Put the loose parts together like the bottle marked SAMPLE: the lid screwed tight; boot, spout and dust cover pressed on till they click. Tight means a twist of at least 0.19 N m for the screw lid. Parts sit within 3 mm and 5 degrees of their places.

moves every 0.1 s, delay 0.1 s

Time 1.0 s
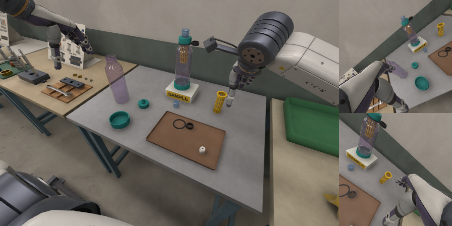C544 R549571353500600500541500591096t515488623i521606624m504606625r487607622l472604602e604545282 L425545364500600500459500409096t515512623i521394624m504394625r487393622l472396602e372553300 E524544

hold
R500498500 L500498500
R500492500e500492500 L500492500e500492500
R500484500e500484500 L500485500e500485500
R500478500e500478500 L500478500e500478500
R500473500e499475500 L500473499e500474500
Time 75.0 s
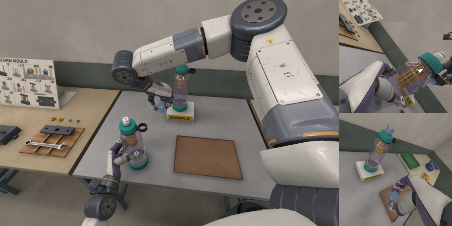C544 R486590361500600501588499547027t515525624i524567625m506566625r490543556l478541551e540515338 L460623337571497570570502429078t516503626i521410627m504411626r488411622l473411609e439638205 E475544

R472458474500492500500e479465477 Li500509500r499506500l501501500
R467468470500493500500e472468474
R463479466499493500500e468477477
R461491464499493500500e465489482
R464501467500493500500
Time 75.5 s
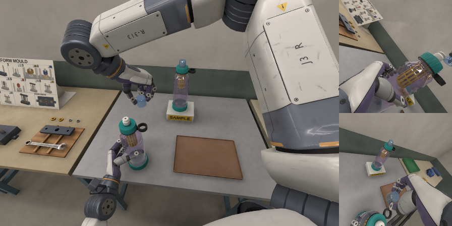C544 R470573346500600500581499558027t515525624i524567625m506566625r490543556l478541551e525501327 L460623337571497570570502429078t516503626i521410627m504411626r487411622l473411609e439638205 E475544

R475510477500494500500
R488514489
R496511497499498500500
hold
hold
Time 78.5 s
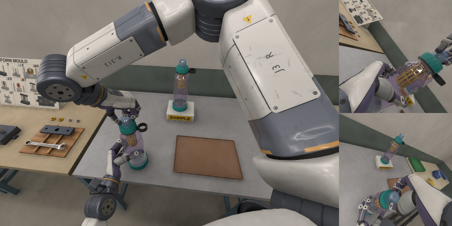C544 R461585337499600500577501564027t516525624i524567625m506566625r490543556l478541551e518507328 L460623337571497570570502429078t515503626i521410627m504410626r488410622l472411609e439638205 E475544

Rt500497500i499503500m500503500 L500497500t500502499i500497500m500496499r500496500l500498499
Rt500496500i500505500m500505500 Lt500501500i500496501m500494500r500494500l501497499
Rt500485500i500518500m500517500r500498504l500500503 Lt500504499i500492499m500484500r500487500l499485493
Rt500487500i500515500r500499503l500499503 Lt500505499i500490498m500487500l500485493
R500499501i500509500r500498506l501498506 Lt500504498i500491497r500492500l500491496
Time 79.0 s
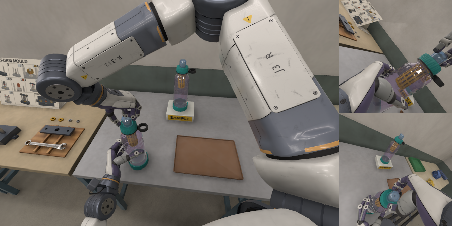C544 R461585337499600500577501564050t515514625i523580626m506579626r490542558l478541552e518507328 L460622337571496570570502429094t515509624i521402627m504398626r487399622l472404606e439638205 E475544

R500492501t500498500r500500504l500499503 Lt500503499r500496499l499494497
R500483500r500500504l500500502 L499500499i500497499l499496498
R500475499r500500502l500500502 L494500494
R500471499r500500502e506485492 L488501488r500499500
R500471500r500500502e506486491 L480501480
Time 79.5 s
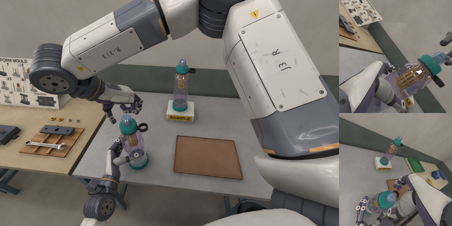C544 R461578337498600500577501564060t515509625i523585625m506585625r490541564l478540557e520502326 L459622336571496570570502429096t515512623i521394624m504394626r487394621l472396602e436637203 E475544

R499472500l501500501e506488492 L474502474
R500477500r500499501l501500501 L468502469
R500483499r500499501 L467501469
R500491500 L473502474
L481501482
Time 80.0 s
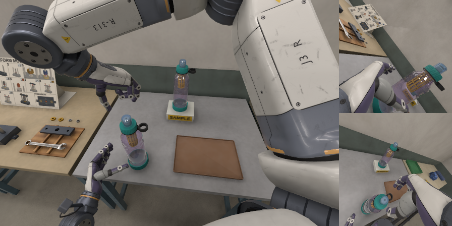C544 R461566337499600500577501564060t515509625i523585625m506585625r490540566l479540559e522498323 L444623322571497570570502429096t515512623i521395624m504394626r487393621l472396602e417629188 E475544

R500500501 L491500491
hold
hold
hold
hold
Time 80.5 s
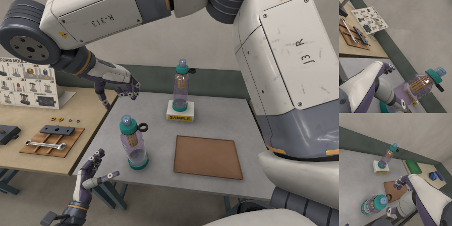C544 R461565337499600500577501564060t515509625i523585625m506585625r490540566l479540559e522498323 L441623318571496570570502429096t515512623i521395624m504394626r487393621l472396602e414627186 E475544

hold
hold
hold
hold
hold
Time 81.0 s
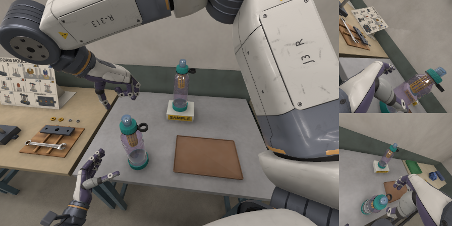C544 R461565337499600500577501564060t515509625i523585625m506585625r490540566l479540559e522498323 L441623318571496570570502429096t515512623i521395624m504394626r487393621l472396602e414627186 E475544

hold
